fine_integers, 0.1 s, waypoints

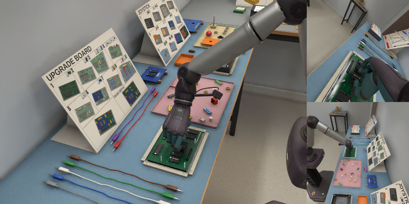R 484 177 19, 0 0 -100, 0 100 0, 12, tips 17 28 107, 17 66 108, 7 43 74, -10 40 66, -22 39 60. Base. Camera 276 859 693, 33 -75 -57, -92 -39 -3
48371,17734,1942,-36,-31395,3,1185,1743,2780,10687,1734,6590,10787,665,4339,7411,-1011,4011,6580,-2167,3881,6005,0,0,0

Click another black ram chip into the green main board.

48402,17805,1283,-118,-31388,-74,1299,1732,2754,10704,1711,6598,10789,664,4342,7424,-1015,4001,6579,-2141,3884,6008,22,-20,-7
